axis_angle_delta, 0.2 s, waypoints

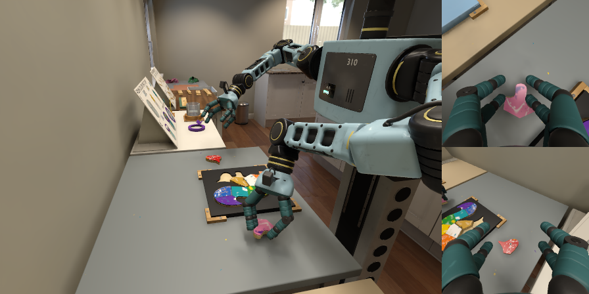R 446 -246 160, 63 53 -57, 64 -77 0, 79, tips 19 -48 131, 19 48 131, -19 48 131, -19 -48 131. L 409 220 44, 35 38 -86, 74 -67 0, 31, tips 19 24 131, 19 -23 131, -19 -25 131, -19 25 131. Base. Camera 579 593 422, -17 -90 -41, -98 18 1

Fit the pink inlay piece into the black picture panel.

right position: 0.0 0.0 0.0; gripper: 8.0; thumb: 0.0 0.0 0.0; index: 0.0 0.0 0.0; middle: 0.0 0.0 0.0; ring: 0.0 0.0 0.0
left position: 0.1 -2.0 2.7; rotation: 0.00 0.01 -1.00 9.0; gripper: 3.1; thumb: 0.0 0.0 0.0; index: 0.0 0.0 0.0; middle: 0.0 0.4 -0.1; ring: 0.0 -0.5 -0.1
base: 0.0 0.0 0.0
